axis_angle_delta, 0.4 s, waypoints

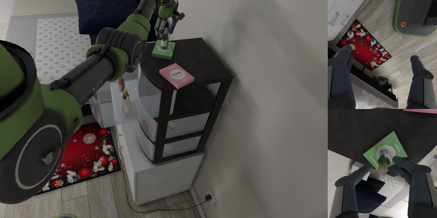R 866 -105 1280, 9 0 -100, -96 25 -9, 45, tips 0 -31 145, 12 30 146, -12 31 146. L 364 221 804, 0 0 -100, -100 0 0, 126, tips 0 75 145, 12 -74 147, -12 -74 147. Camera 26 -452 1779, 63 23 -74, 44 -89 9

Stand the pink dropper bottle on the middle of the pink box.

right position: -4.3 3.7 4.5; rotation: -0.10 -0.09 -0.99 4.1; gripper: 4.5; thumb: 0.0 0.0 0.0; index: 0.0 0.0 0.0; middle: 0.0 0.0 0.0
left rotation: 0.49 -0.85 -0.21 0.1
